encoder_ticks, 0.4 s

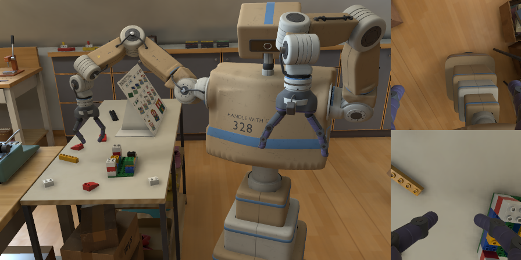R joints 21 130 -56 94 -54 37 -41, 135 -675 101, 0 2 -100, -51 86 1, 45, tips 0 -31 146, 0 31 146. L joints 155 -1 -129 77 -73 67 -114, 389 128 292, 0 0 -100, 0 -100 0, 126, tips 0 75 146, 0 -74 147. Torso joints 374. Base. Camera 1211 203 666, -86 -34 -38, -36 93 -3
2289,3530,1414,3117,1431,2464,1583,45,0,-31,146,0,31,146,3809,2034,586,2923,1218,2813,753,126,0,75,146,0,-74,147,374,0,0,2048

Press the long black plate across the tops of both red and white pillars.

2237,3506,1431,3041,1440,2490,1542,45,0,-31,146,0,30,146,3809,2036,586,2925,1217,2813,753,126,0,75,146,0,-74,147,374,0,0,2048
